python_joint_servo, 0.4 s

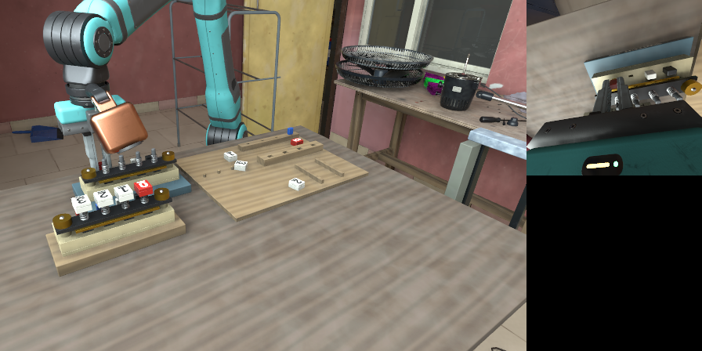R joints 65 14 92 0 74 -50, 372 -658 69, 0 0 -100, 25 97 0, 12. Camera 1017 -971 402, -55 69 -47, 77 64 5
arm.servo_j([1.130, 0.242, 1.613, 0.002, 1.284, -0.875])
arm.gripper.move(0.012)

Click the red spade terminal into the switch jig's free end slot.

arm.servo_j([1.129, 0.244, 1.623, 0.002, 1.272, -0.875])
arm.gripper.move(0.000)
